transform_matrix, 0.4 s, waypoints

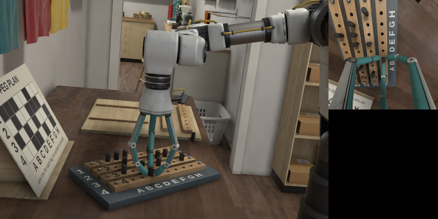R 498 135 50, -1 0 -100, -12 99 0, 19, tips 0 -16 199, 14 8 199, -13 8 199. Base. Camera 471 1026 453, 1 -96 -27, -100 -3 9
matrix: -0.993 -0.120 -0.012 0.498 -0.120 0.993 0.000 0.135 0.012 0.001 -1.000 0.050; gripper: 0.019; thumb: 0.000 -0.016 0.199; index: 0.014 0.008 0.199; middle: -0.013 0.008 0.199
base: 0.000 0.000 0.000

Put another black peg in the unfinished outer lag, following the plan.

matrix: -0.993 -0.120 -0.013 0.498 -0.120 0.993 0.000 0.135 0.013 0.002 -1.000 0.065; index: 0.014 0.007 0.199; middle: -0.014 0.008 0.199
base: 0.000 -0.001 0.000
